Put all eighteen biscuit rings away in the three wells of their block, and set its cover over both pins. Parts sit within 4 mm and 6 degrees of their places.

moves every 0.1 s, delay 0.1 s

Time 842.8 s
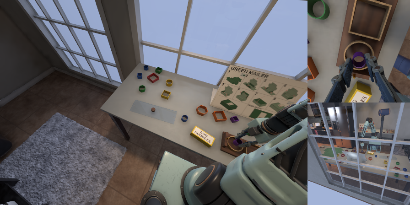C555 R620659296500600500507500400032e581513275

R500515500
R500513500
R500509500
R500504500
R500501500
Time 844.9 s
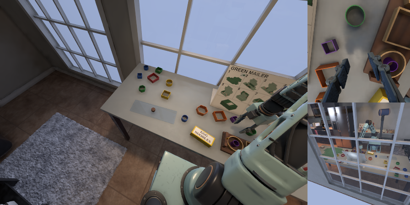C555 R632658323500600499513499401049e586524290

R515506535501498500500e512519514
R510508524501498499500
R506508514
hold
R501500500501500500500
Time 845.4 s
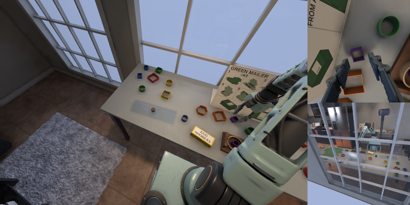C555 R638662337500600499517499401049e590532295

hold
R500500500
R500503501
R502507501500501500500
R502510501
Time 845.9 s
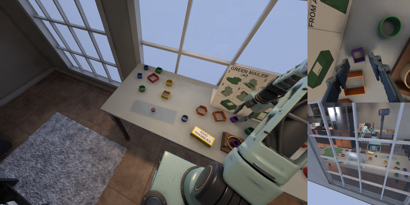C555 R638663338500600500517500401049e591533296

R502512500
R501511500
R500508500
R500504500
hold
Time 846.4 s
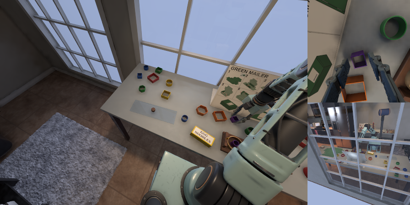C555 R639668338500600500516500401049e592536297

hold
hold
R500500500500500500473
hold
hold
hold
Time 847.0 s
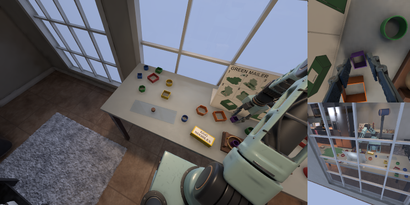C555 R639668338500600500516500401032e592536297

hold
hold
R500495500500502500500
R500486500500506500500
R500476493500509500500
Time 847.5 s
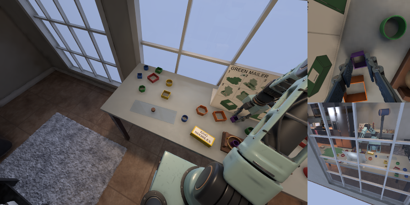C555 R639665338500600500512500401032e591534296

R501471481500511500500
R502474467500512500500
R503482457499513501500
R504490451499513501500
R504496449499513500500
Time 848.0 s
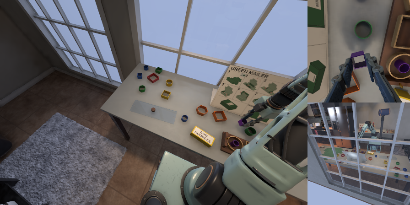C555 R640654319500600500489500401032e587523286

R504499448500513500500
R504499449500513500500
R504500451499512500500
R503501456499512500500
R503502465499512501500
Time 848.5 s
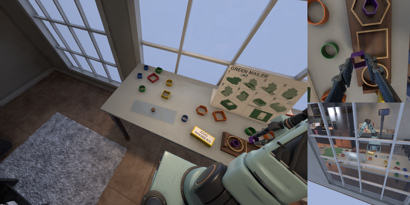C555 R642654293500600501466501406032e587517275

R502502474499510501500
R501503485499506500500
R500502494
R500500499
R500500500500500500500
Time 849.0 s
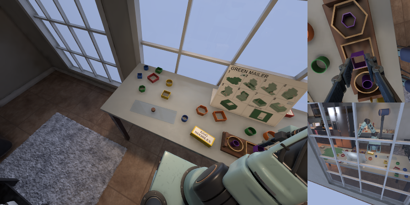C555 R643655285500600500457500410032e588517273

hold
R500501500
R500503500
R500506500
R500510500
R500513500
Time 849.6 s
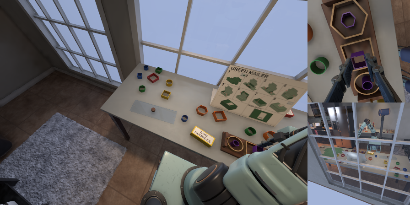C555 R643657285500600500457500410032e590518274

R500515500
R500515500
R500511500
R500507500
hold
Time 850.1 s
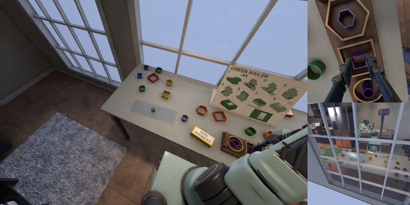C555 R643664285500600500457500410032e594522275

R500501500500501500500
hold
hold
R500500500500500500525
hold
